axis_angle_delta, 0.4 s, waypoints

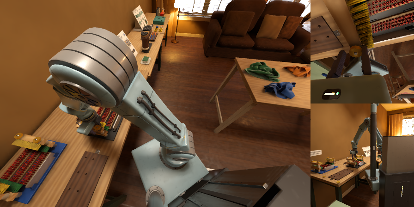R 359 311 941, 0 0 -100, 74 -68 0, 41. Camera 4 150 1463, 52 -28 -81, -47 -88 0

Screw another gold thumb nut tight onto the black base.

position: 0.8 1.3 0.1; rotation: 0.00 0.00 1.00 48.4
